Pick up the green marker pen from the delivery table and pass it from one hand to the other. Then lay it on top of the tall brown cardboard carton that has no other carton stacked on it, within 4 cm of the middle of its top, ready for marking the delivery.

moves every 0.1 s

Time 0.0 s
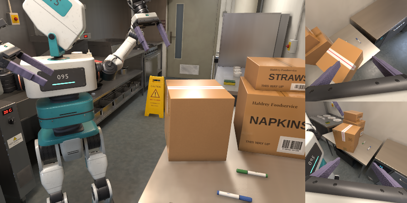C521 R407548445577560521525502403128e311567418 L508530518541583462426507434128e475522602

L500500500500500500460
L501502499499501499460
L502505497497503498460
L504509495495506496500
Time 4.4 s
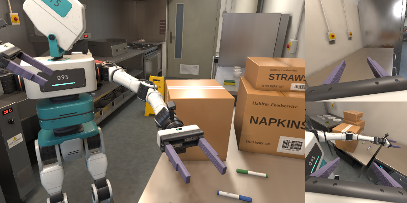C521 R407548445577560521525502403128e311567418 L534584357531511406405501469086e495577494

L533546512499492501500
L533541517500492500500
L532537520500492500500
L531534522499492500500
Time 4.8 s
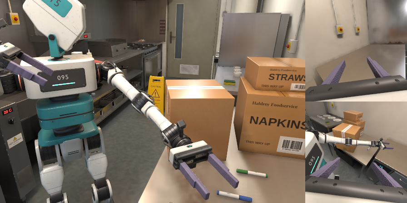C521 R407548445577560521525502403128e311567418 L549604365543511410410500457086e489592493

L531530525499491500500
L531527528500490500500
L532524530500489500500
L532522532500488500500
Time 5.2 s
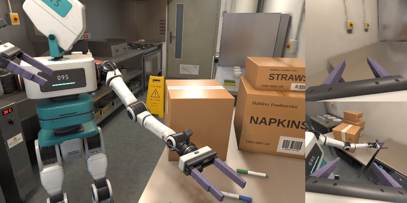C521 R407548445577560521525502403128e311567418 L562615377555511417417500445086e483603495

L532520534500487500500
L533518537500486500500
L534515539500485500500
L534512542501484500500
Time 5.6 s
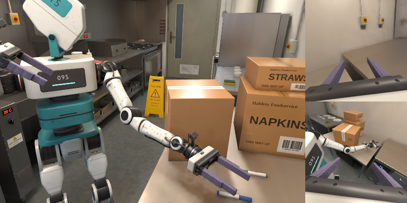C521 R407548445577560521525502403128e311567418 L576623394570511430429500429086e475608493

L533510544502483501500
L532506546502483503500
L531502547502482504500
L530500547502482504500
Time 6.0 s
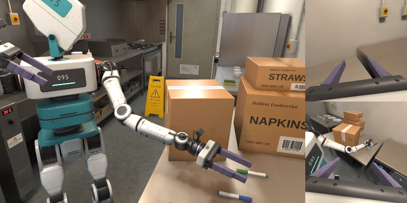C521 R407548445577560521525502403128e311567418 L588626411583516447446500416086e468603486

L527497547503482505500
L525494548503481506500
L522492547503482508500
L520489546503483509500
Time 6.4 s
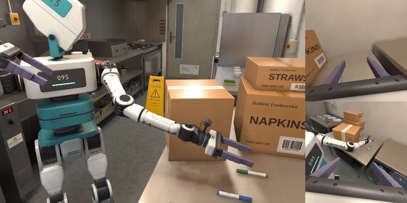C521 R407548445577560521525502403128e311567418 L600624435593526474473500404086e469589479

L517488544502483509500
L514488540502484509500e512468500
L512488535501487509500e512475502
L508490528501490508500
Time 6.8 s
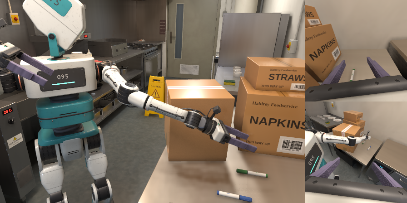C521 R407548445577560521525502403128e311567418 L605619451592539494494500400086e474574478

L506491523501492506500
L504492516500494504500
L503495511500496503500
hold
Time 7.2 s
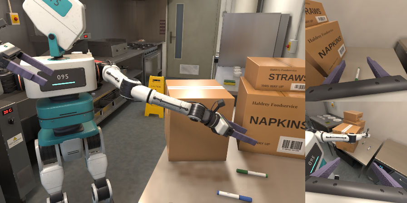C521 R407548445577560521525502403128e311567418 L607617457590544502502500400086e477568479

L501499501500499500500
hold
hold
R500501500 L500501500
R500505500e500505500 L500505500e499508500
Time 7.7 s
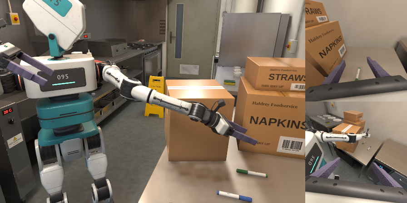C521 R407548445577560521525502403128e311567418 L607617457590544502502500400086e477569479

R500511500e500511500 L500511500e499514499
R500517500e500517500 L499517499e499518499
R500522499e499521500 L500522499e500522500
R500526500e498525501 L500526500e500525500
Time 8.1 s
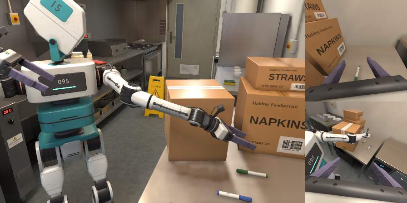C521 R407555445577560521525502403128e310574418 L607624457590544502502500400086e477576479

R500528500e498526501 L500528501e500526500
R500524500e500524500 L500524500e500524500
R500522500e500522500 L500522499e500523500
R500521500e501521500 L500521500e500522500
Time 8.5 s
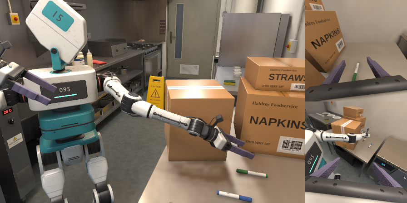C521 R407565445577560521525502403128e310585418 L607634457590544502502500400086e477587479

R500519500e501519500 L500520500e500520500
R500519501e500519500 L500519500e500519500
R500519501e500519500 L500519500e500519500
R500519500e500519500 L500519500e500519500
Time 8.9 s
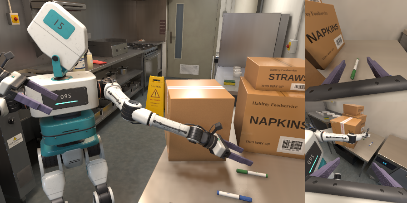C521 R407575445577560521525502403128e310593418 L607644457590544502502500400086e477596479

R500518500e501518500 L500518500e500518500
R500517500e500517500 L500516500e500516500
R500516500e500516500 L500516500e500516500
R500517500e500517500 L500517500e500517500
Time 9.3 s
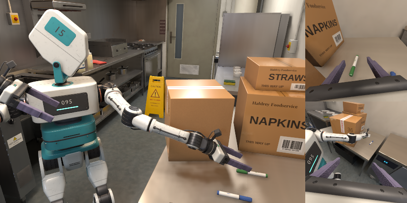C521 R407583445577560521525502403128e310601418 L607651457590544502502500400086e477604479

R500515500e501516500 L500515500e500516499
R500511500e503513499 L500511500e499512499
hold
hold
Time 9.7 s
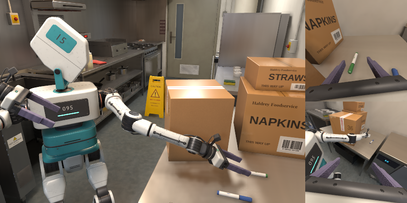C521 R407587445577560521525502403128e311606418 L607656457590544502502500400086e477609479

hold
hold
hold
L504506503
